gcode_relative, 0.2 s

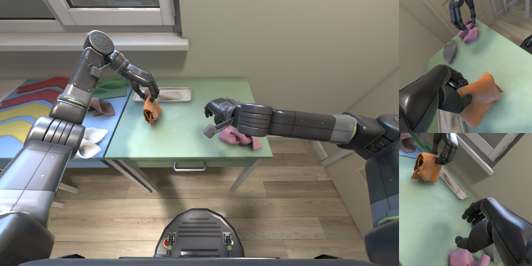R 475 -47 881, 23 12 -96, 88 40 26, 41, tips 15 19 124, 21 75 125, 4 75 125, -12 75 122, -28 77 109. L 593 219 886, -1 1 -100, 1 100 1, 7, tips 16 -40 122, 21 -62 125, 4 -62 124, -12 -58 122, -28 -59 109. Base. Head 0 48. Camera 130 0 1290, 58 0 -82, 0 -100 0

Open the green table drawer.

T1 G91 G1 X0.0 Y0.0 Z0.0 A0.0 B0.0 C0.0 S40.3
T2 G91 G1 X-4.6 Y-2.2 Z10.2 A-0.4 B0.1 C0.1 S0.0
